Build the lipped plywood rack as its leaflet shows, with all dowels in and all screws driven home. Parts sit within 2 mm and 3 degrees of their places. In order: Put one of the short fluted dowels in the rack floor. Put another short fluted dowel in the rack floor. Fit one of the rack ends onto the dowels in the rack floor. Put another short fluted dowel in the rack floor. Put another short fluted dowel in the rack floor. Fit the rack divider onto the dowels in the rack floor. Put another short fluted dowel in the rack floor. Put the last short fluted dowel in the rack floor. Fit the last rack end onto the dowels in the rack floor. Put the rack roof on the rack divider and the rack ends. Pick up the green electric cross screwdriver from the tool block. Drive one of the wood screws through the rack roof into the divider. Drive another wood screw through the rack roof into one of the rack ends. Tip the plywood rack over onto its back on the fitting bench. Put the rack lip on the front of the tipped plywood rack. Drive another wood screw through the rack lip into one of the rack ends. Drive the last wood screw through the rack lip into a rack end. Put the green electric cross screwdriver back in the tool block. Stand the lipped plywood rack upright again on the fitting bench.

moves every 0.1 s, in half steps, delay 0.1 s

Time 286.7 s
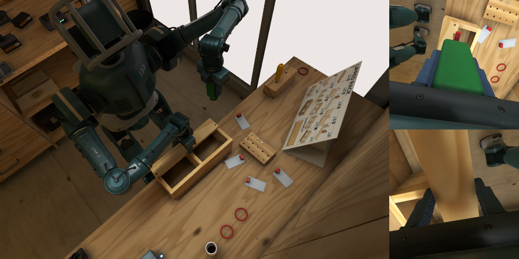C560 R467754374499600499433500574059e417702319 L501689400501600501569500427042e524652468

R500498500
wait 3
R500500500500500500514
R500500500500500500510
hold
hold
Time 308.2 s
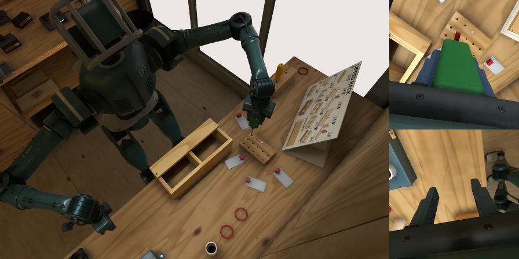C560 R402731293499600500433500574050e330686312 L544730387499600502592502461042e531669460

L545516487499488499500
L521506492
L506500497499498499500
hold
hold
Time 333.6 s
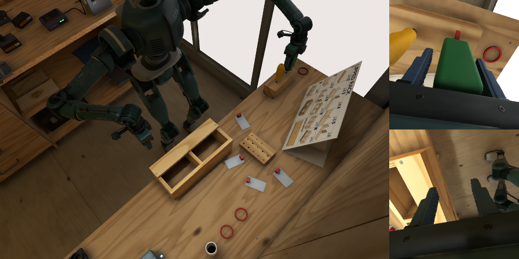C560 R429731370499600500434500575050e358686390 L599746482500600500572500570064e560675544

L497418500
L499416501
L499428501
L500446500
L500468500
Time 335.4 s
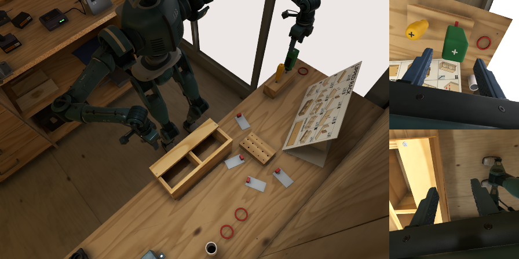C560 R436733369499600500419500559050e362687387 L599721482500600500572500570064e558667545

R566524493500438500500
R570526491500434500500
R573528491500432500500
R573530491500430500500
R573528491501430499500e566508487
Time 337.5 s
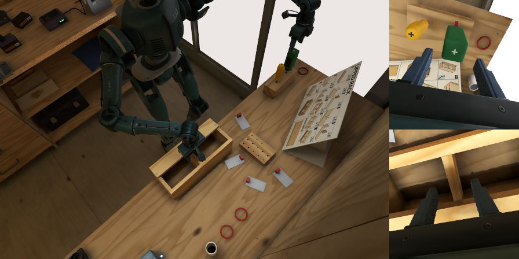C560 R478754364500600500425500433050e404697379 L599721482500600500572500570064e558667545

R500562500
R499560499
R500550500e502514504
R500538500
R500518500
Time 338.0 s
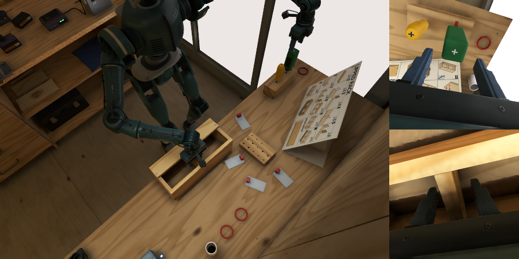C560 R478770364500600500425500433050e405703381 L599721482500600500572500570064e558667545

R499506501
hold
R500500500
R500500500500500500460
R500500500500500500460
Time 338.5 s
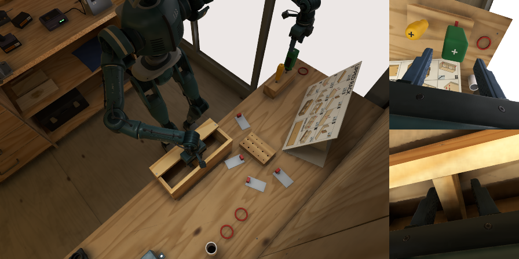C560 R478771364500600500425500433050e405704381 L599721482500600500572500570064e558667545

R500500500500500500460
R500500500500500500460
hold
hold
hold
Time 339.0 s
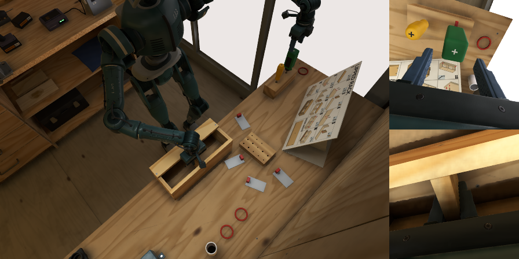C560 R478771364500600500425500433015e405704381 L599721482500600500572500570064e558667545

hold
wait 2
R501486501497498500500
R501472501494498497500
R504462498485500489500
R504458498479500481500
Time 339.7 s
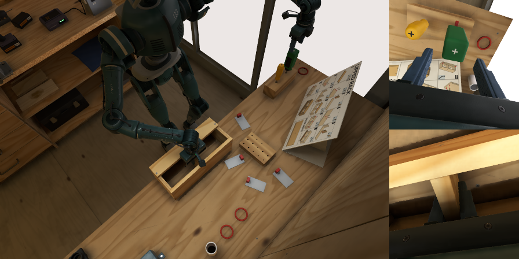C560 R478769364502600497426499433014e404704381 L599721482500600501572500570064e558667545

R501452501476500478500
R500454500476500478500
R500460500475498477500
R499468501475498477500
R499472501475500477500
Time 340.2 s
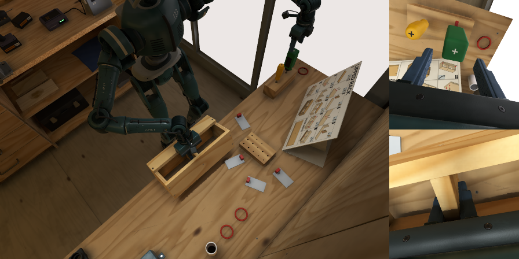C560 R478761363524593473426499433014e391701381 L599721482500600501572500570064e558667545

R500474503475500477500
R499476504476498478500
R499476504476498478500
R497480503474498478500
R497484503472498477500
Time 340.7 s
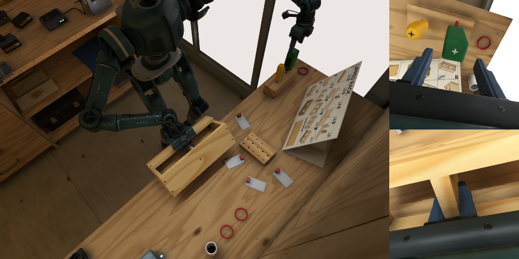C560 R478756364543576452426500433014e381702383 L599721482500600501572500570064e558667545

R497486503475498477500
R497484503475500477500
R499486504474500478500
R496492504472500477500
R496494504472498477500
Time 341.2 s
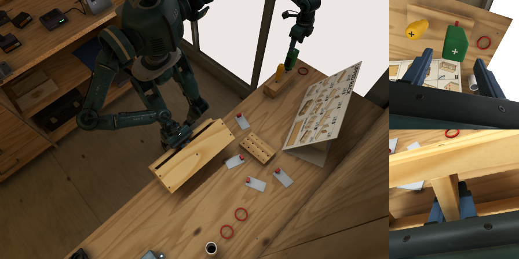C560 R478755364557551436425500433014e375707386 L599721482500600501572500570064e558667545

R496494504474498478500
R497496506472498477500
R497502506472500477500
R497508506474500478500e508532512
R497508506474500478500e512530511
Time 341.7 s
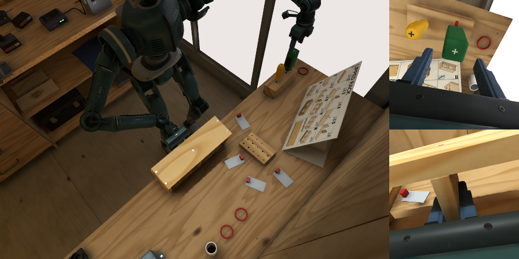C560 R477756365566519427426501433014e372716391 L599721482500600501572500570064e558667545

R497506506478498483500
R497506506484498488500
R499506504490500493500
R500510503
R501510501
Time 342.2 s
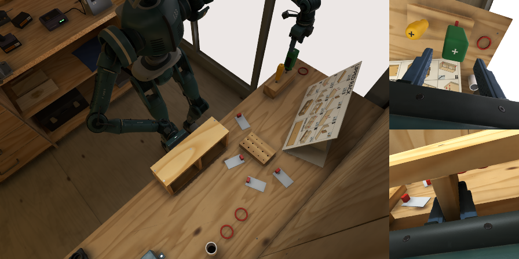C560 R477760365567500426426500433014e375723393 L599721482500600501572500570064e558667545

R499514501
R499522501
R499528501
R499536501
R499544501
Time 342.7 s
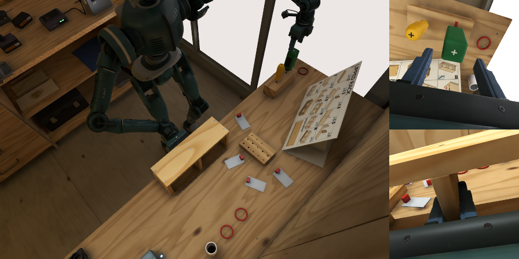C560 R477760365567499426426501433015e376724394 L599721482500600500572500570064e558667545

hold
hold
R497542503
hold
R501500496500500500500
hold
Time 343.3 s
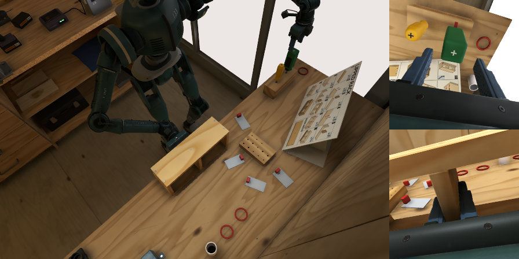C560 R477761365567497426426501433015e376725394 L599721483500600500572500570064e558667545

hold
R500500500
hold
R500496500500500500500
hold
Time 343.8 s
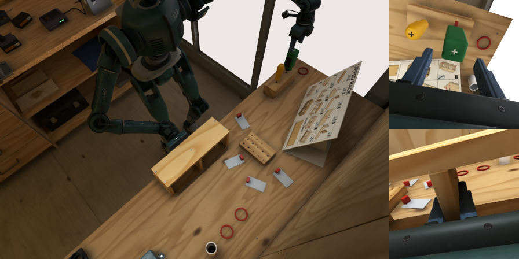C560 R477761365568497426426501432015e376724394 L599721482500600500572500570064e558667545

hold
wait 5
R499500501500500500525
hold
hold
hold
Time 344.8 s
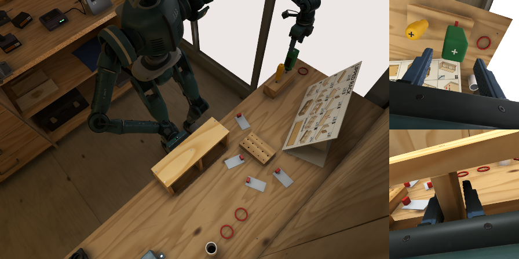C560 R477760365568496426426501432032e376724394 L599721482500600500572500570064e558667545

R500504500
hold
R499502501
R489518515503502506500
R474534531
R462526544502500504500
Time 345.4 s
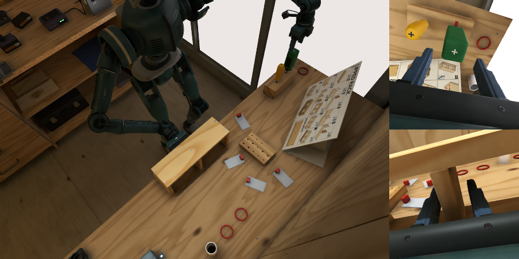C560 R476762366567499426426501433039e375725394 L599721482500600500572500570064e558667545

R454506550
R450502557
R450496557
R453490554499500499500
R455492551
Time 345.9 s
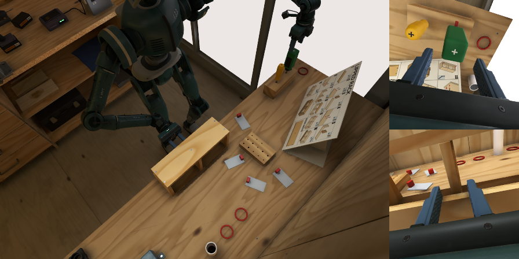C560 R465764379567501426426500433039e367724398 L599721482500600500572500570064e558667545

R464494543e482492505
R473494529
R486496515
R495500506
hold
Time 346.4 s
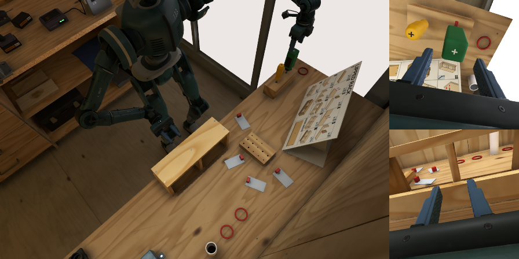C560 R456763389567500426426500433039e363723399 L599721482500600500572500570064e558667545

hold
hold
hold
hold
hold
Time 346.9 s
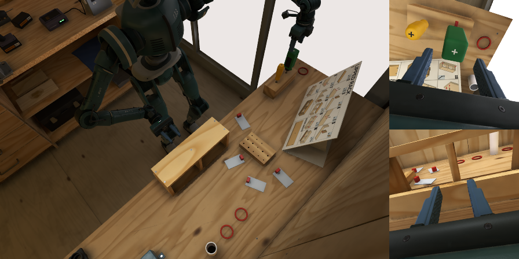C560 R456763389567500426426500433039e363723399 L599721482500600500572500570064e558667545

hold
hold
hold
hold
hold
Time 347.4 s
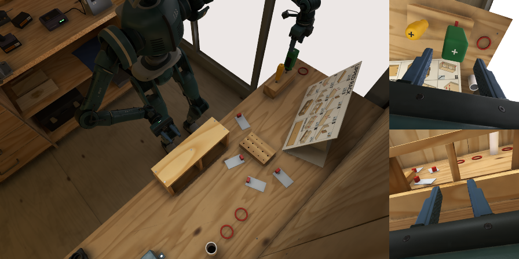C560 R456763389567500426426500433039e363723399 L599721482500600500572500570064e558667545

done
